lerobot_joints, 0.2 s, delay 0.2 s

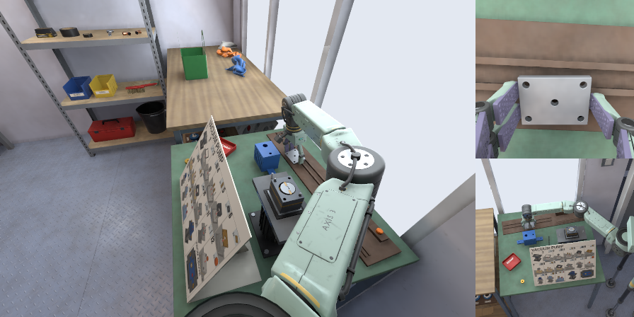R joints 44 96 -101 56 -91 83 -99, 881 -246 30, 6 -21 -98, -93 -36 2, 77. Torso joints 609. Base. Head 0 42. Camera 240 0 585, 74 0 -67, 0 -100 0
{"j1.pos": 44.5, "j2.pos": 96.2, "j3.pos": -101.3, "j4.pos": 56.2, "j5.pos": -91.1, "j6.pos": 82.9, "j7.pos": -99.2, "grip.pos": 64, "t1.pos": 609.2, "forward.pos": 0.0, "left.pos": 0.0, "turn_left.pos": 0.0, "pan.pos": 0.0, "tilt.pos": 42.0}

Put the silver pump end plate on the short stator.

{"j1.pos": 44.5, "j2.pos": 96.2, "j3.pos": -101.3, "j4.pos": 56.2, "j5.pos": -91.1, "j6.pos": 82.9, "j7.pos": -99.2, "grip.pos": 53, "t1.pos": 609.2, "forward.pos": 0.1, "left.pos": -0.2, "turn_left.pos": 0.0, "pan.pos": 0.0, "tilt.pos": 42.0}
